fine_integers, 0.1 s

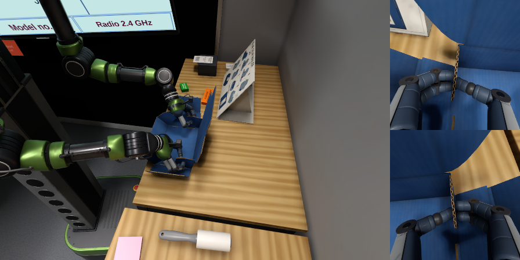R 483 -115 32, 57 -12 -81, -20 -98 0, 0, tips 0 -8 127, 12 7 129, -12 8 132. L 531 107 32, 58 -11 -81, -20 -98 -1, 0, tips 0 5 127, 12 -8 129, -12 -9 131. Base. Camera 506 -600 750, 3 68 -73, 100 -5 0
48344,-11531,3221,29165,-2975,9371,0,0,-833,12651,1152,748,12854,-1151,809,13172,53106,10660,3244,29188,-3010,9480,0,0,546,12681,1151,-847,12864,-1152,-852,13090,0,0,0

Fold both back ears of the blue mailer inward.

48377,-11515,3396,29175,-2985,9388,434,0,-1057,12625,1151,1148,12854,-1152,1109,13172,53067,10562,2545,29221,-3020,9226,0,0,-766,11958,1151,620,12111,-1152,847,11792,12,10,-1
